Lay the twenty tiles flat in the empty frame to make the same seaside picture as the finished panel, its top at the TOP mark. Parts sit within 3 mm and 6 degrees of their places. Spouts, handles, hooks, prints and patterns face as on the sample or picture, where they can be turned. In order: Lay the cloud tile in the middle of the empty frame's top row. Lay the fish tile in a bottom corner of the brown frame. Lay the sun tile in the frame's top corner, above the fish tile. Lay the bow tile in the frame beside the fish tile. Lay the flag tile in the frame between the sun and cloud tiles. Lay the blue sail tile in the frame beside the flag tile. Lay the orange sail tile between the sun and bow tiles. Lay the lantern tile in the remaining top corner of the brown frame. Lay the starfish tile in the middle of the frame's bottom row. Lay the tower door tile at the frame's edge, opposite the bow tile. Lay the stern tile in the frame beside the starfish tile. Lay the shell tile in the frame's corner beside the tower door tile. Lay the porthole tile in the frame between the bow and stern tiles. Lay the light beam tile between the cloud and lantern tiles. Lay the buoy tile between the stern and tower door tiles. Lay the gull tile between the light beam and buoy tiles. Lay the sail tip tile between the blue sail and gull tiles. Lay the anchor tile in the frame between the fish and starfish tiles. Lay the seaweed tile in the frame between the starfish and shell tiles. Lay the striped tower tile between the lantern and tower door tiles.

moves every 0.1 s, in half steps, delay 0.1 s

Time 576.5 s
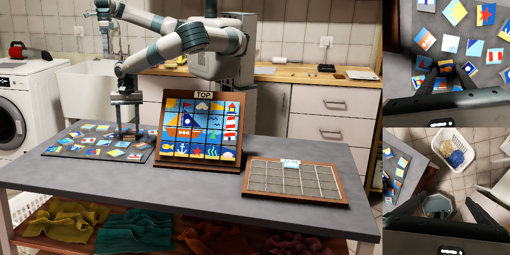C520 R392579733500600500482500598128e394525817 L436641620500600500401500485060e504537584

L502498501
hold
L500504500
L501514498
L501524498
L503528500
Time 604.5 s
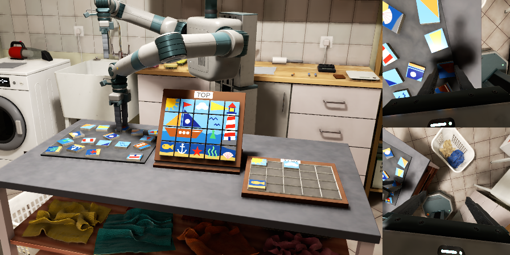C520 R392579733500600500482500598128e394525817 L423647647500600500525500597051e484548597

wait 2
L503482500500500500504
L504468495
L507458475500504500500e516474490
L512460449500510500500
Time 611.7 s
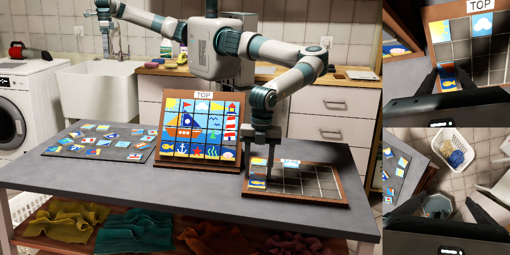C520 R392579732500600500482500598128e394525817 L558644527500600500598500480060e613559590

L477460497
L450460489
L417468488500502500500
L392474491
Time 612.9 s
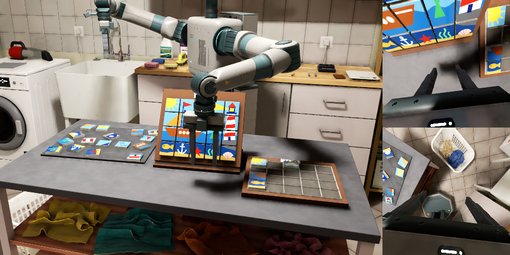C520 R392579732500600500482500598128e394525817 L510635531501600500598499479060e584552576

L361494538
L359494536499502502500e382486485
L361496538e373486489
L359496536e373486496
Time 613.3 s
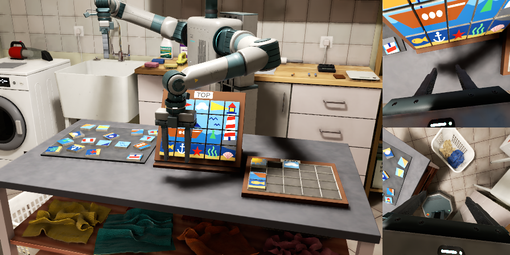C520 R392579732500600500482500598128e394525817 L487634537501600500598499478060e566550572

L361496541e369492501
L364496546e374494508
L370498558
L379498573
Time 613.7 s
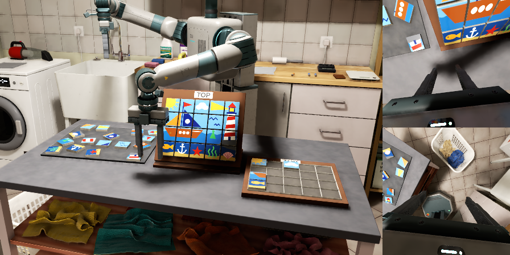C520 R392579733500600500482500598128e394525817 L465634543501600500598499478060e545548572

L394500592499502502500
L413500610e425498515
L439502625e447492512
L462502635e464486510
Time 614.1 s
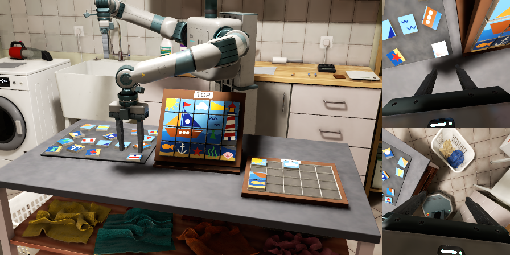C520 R392579733500600500482500598128e394525817 L447634558501600499597499477060e530548574

L485504641502502501500
L503504645
L520504643
L531506642
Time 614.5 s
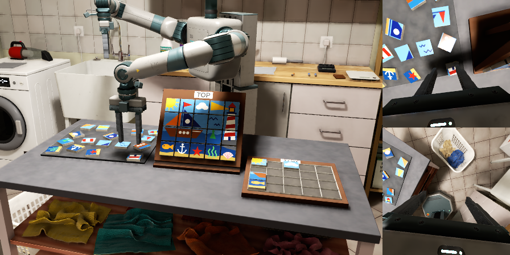C520 R392579733500600500482500598128e394525817 L444635581500600499597500476060e526545575

L542510637e500496500
L547512637e493494502
L549514622
L542516605501502498500
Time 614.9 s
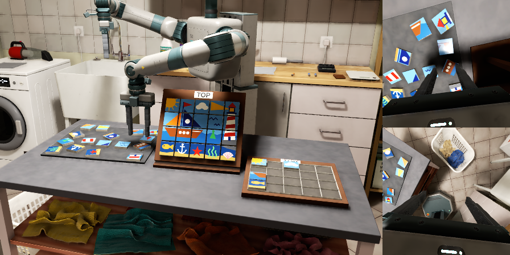C520 R392579733500600500482500598128e394525817 L450637603500600499597500476060e527544575

L533518577
L522520553
L514514531
hold
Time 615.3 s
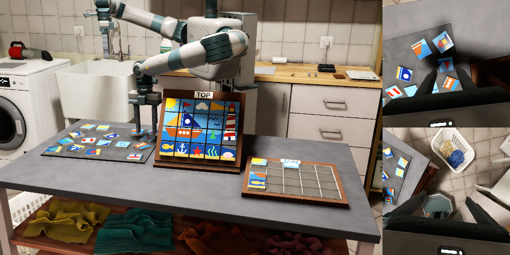C520 R392579733500600500482500598128e394525817 L455640616500600499597499475060e525545575

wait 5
L503500500
hold
hold
L503510500
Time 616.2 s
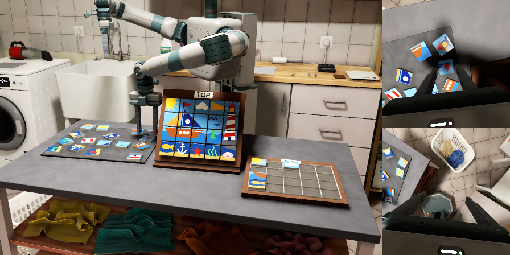C520 R392579733500600500482500598128e394525817 L456641617501600500597499475060e524546575

L500522500
L500530500
L502528501
L502522501
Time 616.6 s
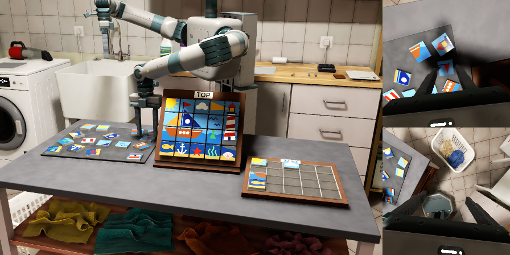C520 R392579733500600500482500598128e394525817 L456644617501600500597499475060e524548575

L502516501
L502510501
hold
hold
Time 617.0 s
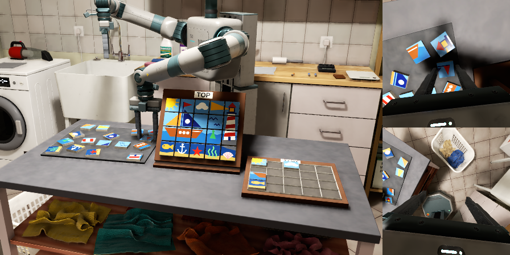C520 R392579733500600500482500598128e394525817 L456647617501600500597499475060e523550575

L502498501500500500484
hold
hold
hold
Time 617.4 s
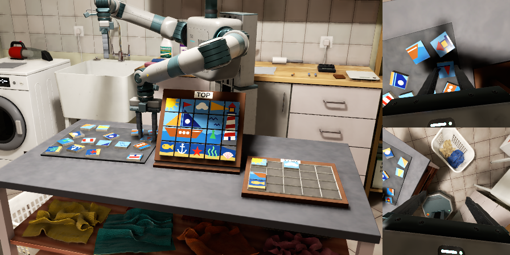C520 R392579733500600500482500598128e394525817 L456648617501600500597499475051e523550575

hold
L502498501500500500504
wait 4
L503482500
L501468496
L490458477500494503500
L477458451499488502500e508478499
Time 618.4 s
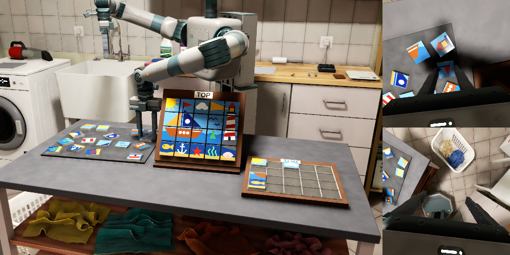C520 R392579733500600500482500598128e394525817 L456646617501600500597499475051e524549575

L465466419500478500500e508480499
L459472394500474500500
L457478374500470500500
L458482363499468502500
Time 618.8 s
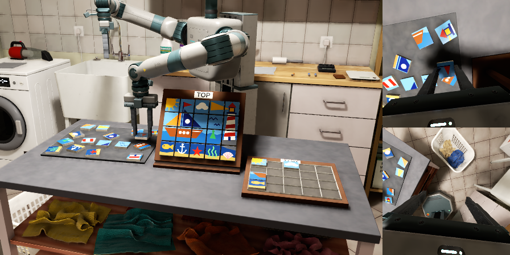C520 R392579733500600500482500598128e394525817 L451640606501600500599499485051e525546575

L466486356499468502500
L474488352497468500500e494508501
L485488351497468500500e494508501
L497488349497468500500e496504502
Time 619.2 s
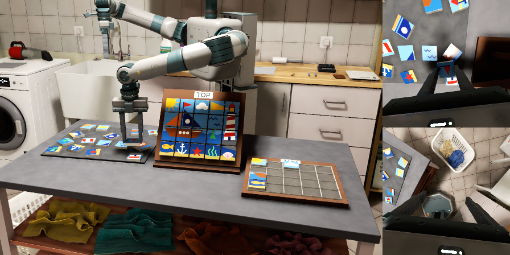C520 R392579733500600500482500598128e394525817 L445638583501600501600499503051e526547575

L515492352497468500500e500508500
L536492355497470500500e510508497
L559490363497470500500
L582492376499468502500
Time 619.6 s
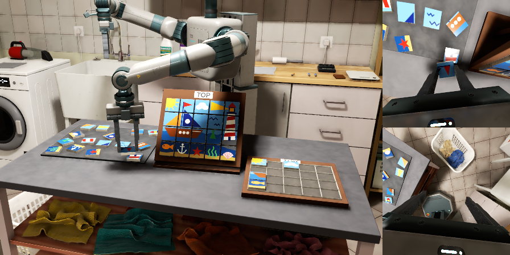C520 R392579733500600500482500598128e394525817 L445637559501600500598499520051e527548575

L605494399499468502500
L623494419497468500500e591504485
L637494440497470500500e610498487
L644494456498468499500e616494492
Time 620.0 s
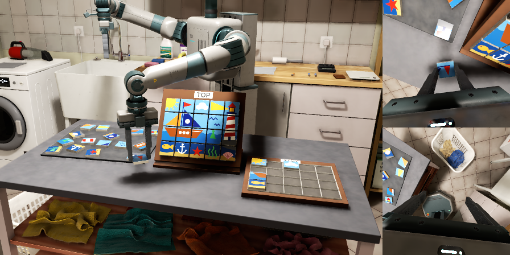C520 R392579733500600500482500598128e394525817 L461636540500600500593500538051e538549572

L648496467500468500500
L649496473500468500500
L651496477500470500500
L650496478500470500500
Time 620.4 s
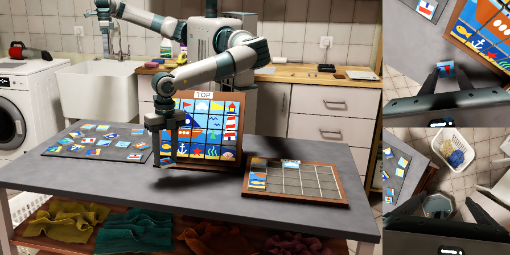C520 R392579733500600500482500598128e394525817 L484635533500600499584501554051e559549571

L651496477501468498500
L651498474501468498500
L649498470501468498500
L648498471500468500500
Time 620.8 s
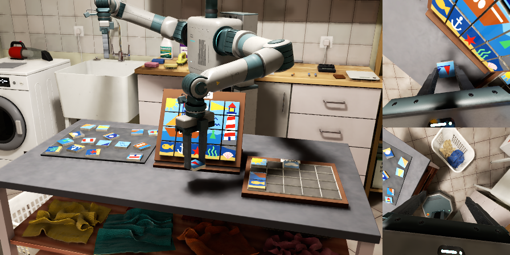C520 R393579733500600500482500598128e394525817 L509635529500600499574501568051e580551574

L649498475500468500500
L650498484498470499500
L651500499498470499500
L649500518498470499500e604530559
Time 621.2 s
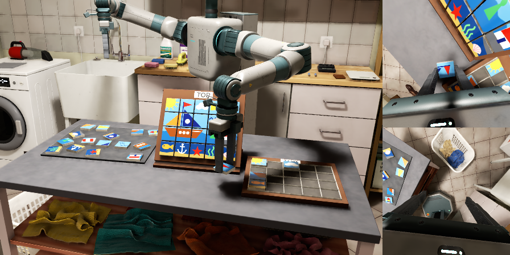C520 R392579732500600500482500598128e394525817 L533636524500600500560501580051e597555580

L641502545500468500500e612536568
L632502569500468500500e615546581
L620504590500468500500
L610506602501468498500
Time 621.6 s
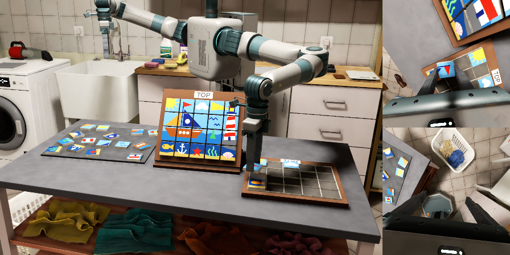C520 R393579732500600500482500598128e394525817 L556636529500600499545501589051e616560591

L593508602503468500500
L576508591503470500500
L555510572503474500500e556520565
L540512552500480500500
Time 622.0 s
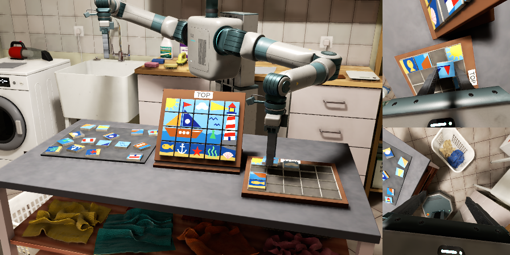C520 R393579733500600500482500598128e394525817 L573638545500600499529501596051e632566607

L524508531500488500500
hold
hold
L500498503
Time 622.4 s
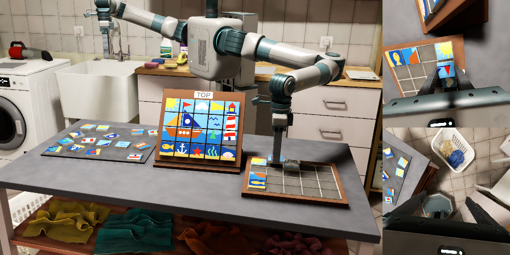C520 R393579733500600500482500598128e394525816 L578640551500600499520501598051e637568613

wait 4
L500496503
hold
hold
L499504504
L499512504
L499518504502498501500
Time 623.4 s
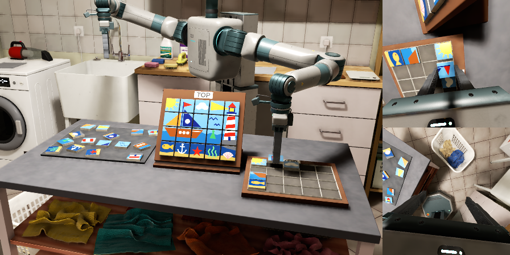C520 R392579732500600500482500598128e394525816 L578640552500600499520501598051e637568613

L499518504
L500514503
L500512503500500500500
L500508503
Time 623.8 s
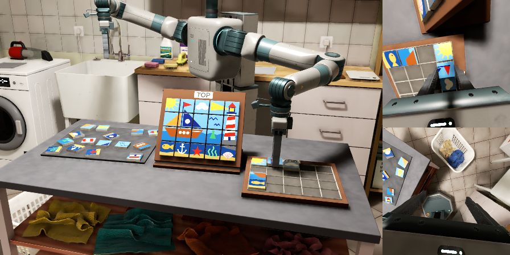C520 R392579732500600500482500598128e394525816 L578643552500600500519500598051e637568613

L500504503501500498510
L500502503500500500509
hold
hold
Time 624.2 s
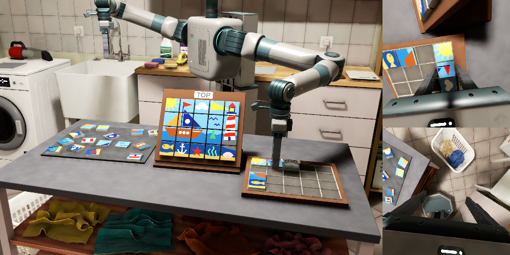C520 R392579732500600500482500598128e394525816 L578644552500600500519500598060e637568612

hold
hold
L499482502
L497470498e495500493
L485460480500496500500e483498479
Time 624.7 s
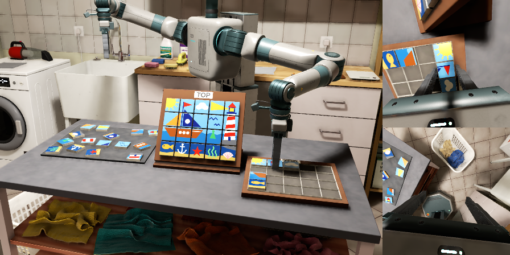C520 R392579732500600500482500598128e394525816 L578644552500600500519500598060e637568612

L469462458500492500500e465492457
L448468431500488500500e441480430
L431474413500486500500e423474416
L413480403500484500500e403466403
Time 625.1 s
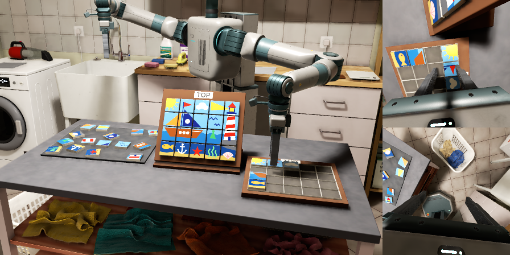C520 R393579733500600500482500598128e394525816 L574639546500600500516500599060e633567607

L400482403498482499500e392458402
L388484416498480499500e384456408
L375486432498480499500e382458417
L365488457497482500500
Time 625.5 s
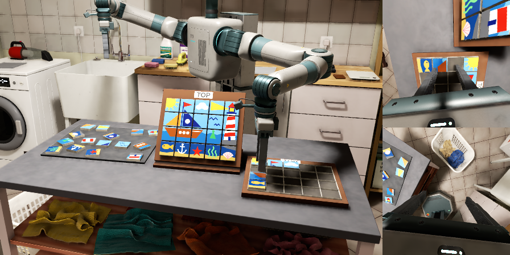C520 R392579732500600500482500598128e394525816 L558636530500600501506499600060e616561592

L358490480497482500500
L355492503497482500500
L352492516499482502500
L354492527499482502500
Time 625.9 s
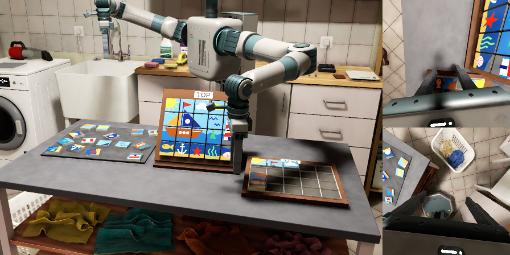C520 R392579732500600500482500598128e394525817 L536635525500600500495500600060e598555581

L354494533499482502500e395474465
L355494536500482500500e390476469
L355494536500482500500e381472473
L353494534500482500500
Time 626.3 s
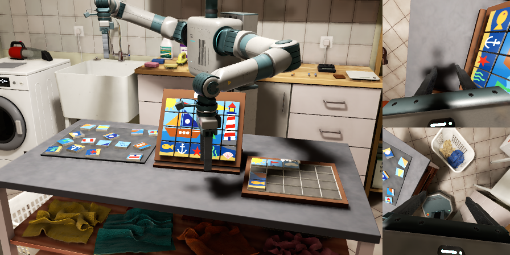C520 R392579732500600500482500598128e394525817 L512634529500600500485500599060e582551575

L356496531499480502500
L354496533499480502500
L356498537499480502500
L357498545502482501500
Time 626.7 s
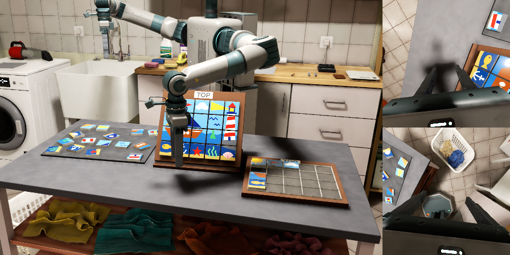C520 R392579732500600500482500598128e394525817 L488634534501600500474500597060e562548572

L363498555500482500500e375496506
L370498568499482502500e383492509
L379498583499482502500e395488514
L390498597499482502500
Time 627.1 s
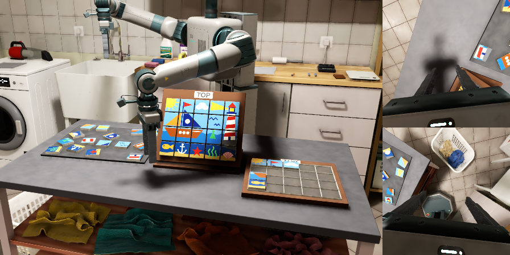C520 R392579732500600500482500598128e394525817 L465634542501600500464500593060e542547572

L403500610499482502500
L413500620500482500500
L422502627502482501500e430494518
L429502632502482501500e430490521
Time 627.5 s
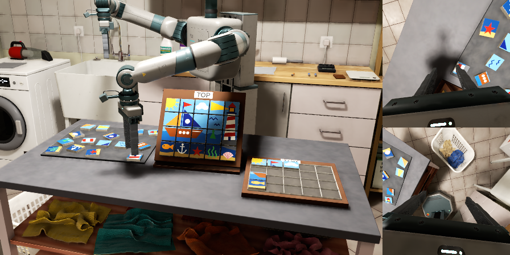C520 R392579733500600500482500598128e394525817 L448634558500600500455501589060e529545574

L435502634502482501500e430486524
L438502637502482501500
L438502637500482500500
L438506637500480500500
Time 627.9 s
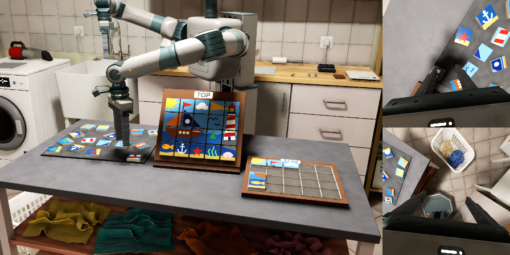C520 R392579733500600500482500598128e394525817 L436635580500600500446500584060e518543578

L438508637500480500500e412498540
L439510635502482501500e408500545
L440510634502482501500e410498549
L446514620502482501500
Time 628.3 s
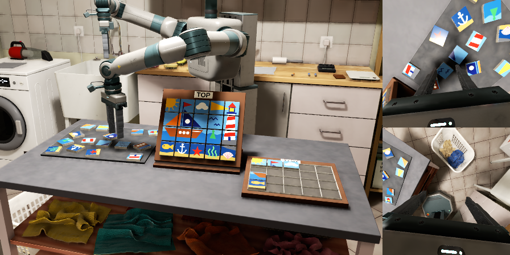C520 R392579733500600500482500598128e394525817 L425637602500600500437500577060e504542584

L454516604502482501500
L466518578502484501500
L478516554500488500500
L489512530
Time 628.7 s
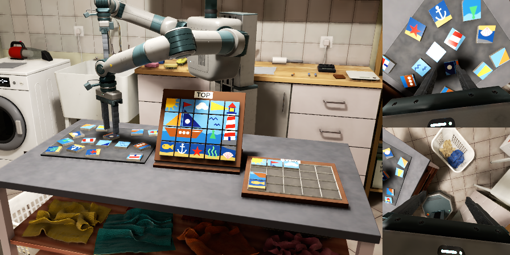C520 R392579733500600500482500598128e394525817 L418639618500600500430500571060e492543591

hold
hold
L502498501
hold
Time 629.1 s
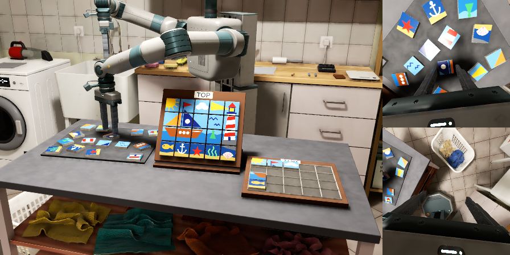C520 R392579733500600500482500598128e394525817 L415641624500600500427500569060e489544593

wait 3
L504500498
hold
hold
L505510497
L505520497502498501500
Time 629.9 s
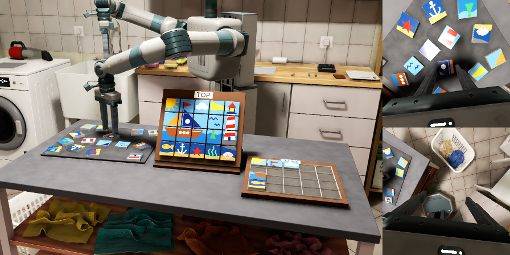C520 R392579733500600500482500598128e394525817 L415641623500600500427500569060e489544593

L505528497
L504528498
L503522500
L503516500
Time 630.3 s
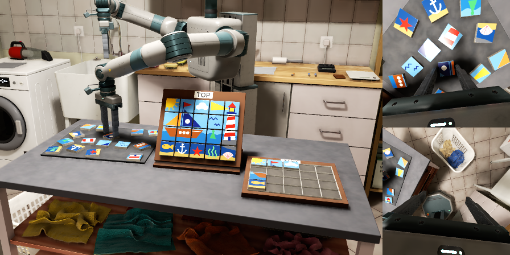C520 R392579733500600500482500598128e394525817 L416645623500600501427500568060e489547592

hold
L503504500
hold
L503500500500500500484
